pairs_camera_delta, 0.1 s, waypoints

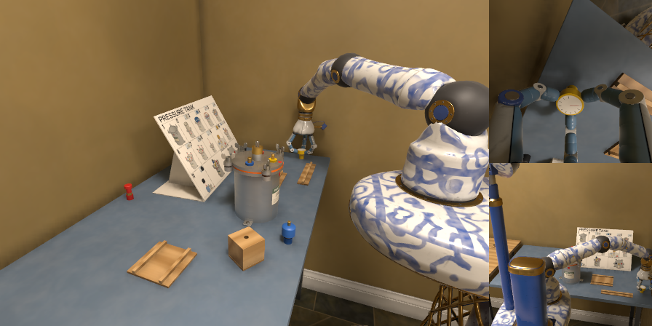R 251 -46 1231, -2 93 38, -37 34 -86, 36, tips 0 -27 133, 22 13 133, -22 13 133. Base. Camera 453, 0 -93 -38

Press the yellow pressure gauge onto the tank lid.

position x=+1 y=+0 z=-1 grip=-18 thumb thumb_x=+0 thumb_y=+19 thumb_z=-13 index index_x=-26 index_y=-16 index_z=-22 middle middle_x=+26 middle_y=-15 middle_z=-21 | base forward=+0 left=+0 turn_left=+0.0
